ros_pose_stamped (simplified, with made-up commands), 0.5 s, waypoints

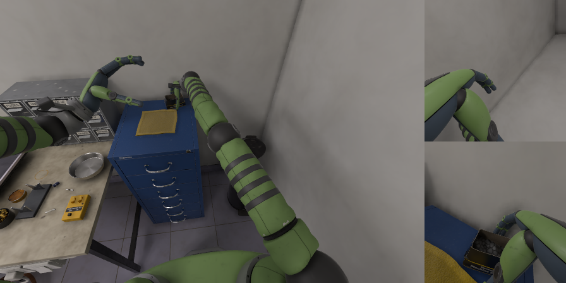R 925 86 875, 15 30 -94, 96 18 21, 101, tips 15 -16 144, 23 101 144, 6 100 144. L 521 130 1209, 1 -100 4, -91 -3 -42, 118, tips 15 27 141, 23 -110 144, 6 -110 144. Camera 53 -9 1449, 68 -9 -73, -13 -99 0
right_pose: {position: {x: 0.9253, y: 0.0860, z: 0.8747}, orientation: {x: -0.617, y: -0.768, z: -0.166, w: 0.038}}
right_gripper: {position: 0.1014}
right_thumb: {thumb_x: 0.0154, thumb_y: -0.0163, thumb_z: 0.1437}
right_index: {index_x: 0.0230, index_y: 0.1005, index_z: 0.1440}
right_middle: {middle_x: 0.0061, middle_y: 0.0997, middle_z: 0.1438}
left_pose: {position: {x: 0.5208, y: 0.1297, z: 1.2086}, orientation: {x: 0.377, y: -0.582, z: 0.609, w: 0.385}}
left_gripper: {position: 0.1181}
left_thumb: {thumb_x: 0.0151, thumb_y: 0.0275, thumb_z: 0.1409}
left_index: {index_x: 0.0232, index_y: -0.1102, index_z: 0.1438}
left_middle: {middle_x: 0.0061, middle_y: -0.1103, middle_z: 0.1437}

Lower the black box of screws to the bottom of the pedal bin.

right_pose: {position: {x: 0.9270, y: 0.0902, z: 0.8752}, orientation: {x: -0.617, y: -0.761, z: -0.190, w: 0.065}}
right_gripper: {position: 0.0915}
right_thumb: {thumb_x: 0.0150, thumb_y: -0.0146, thumb_z: 0.1445}
right_index: {index_x: 0.0230, index_y: 0.0916, index_z: 0.1439}
right_middle: {middle_x: 0.0060, middle_y: 0.0900, middle_z: 0.1438}
left_pose: {position: {x: 0.5208, y: 0.1298, z: 1.2087}, orientation: {x: 0.377, y: -0.583, z: 0.609, w: 0.385}}
